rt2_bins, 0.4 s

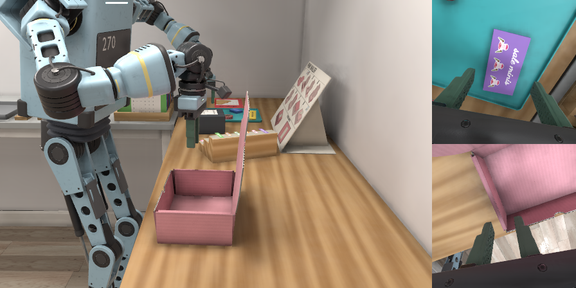R 421 -330 161, -1 0 -100, 1 -100 0, 30. L 248 564 62, -1 0 -100, -94 -33 1, 81. Base. Camera 673 -1341 494, -18 93 -31, 98 19 1

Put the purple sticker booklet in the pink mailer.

0 128 128 128 128 128 128 185 131 124 97 128 128 126 67 128 128 128
